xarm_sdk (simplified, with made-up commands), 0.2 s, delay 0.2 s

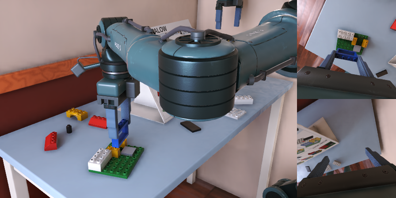R 538 -238 246, -1 1 -100, 0 -100 -1, 110. L 310 454 107, 0 -1 -100, 54 -84 1, 63. Base. Camera -191 785 414, 71 -59 -37, -64 -77 0
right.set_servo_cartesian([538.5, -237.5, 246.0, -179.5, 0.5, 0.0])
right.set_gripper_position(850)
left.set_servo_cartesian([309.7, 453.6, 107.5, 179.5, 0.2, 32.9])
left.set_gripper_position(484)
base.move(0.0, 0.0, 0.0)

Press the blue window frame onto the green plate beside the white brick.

right.set_servo_cartesian([538.6, -237.6, 245.5, -179.6, 0.5, 0.0])
left.set_servo_cartesian([307.8, 473.7, 57.9, 180.0, 0.1, 33.1])
left.set_gripper_position(408)
base.move(-0.1, 0.2, 0.0)
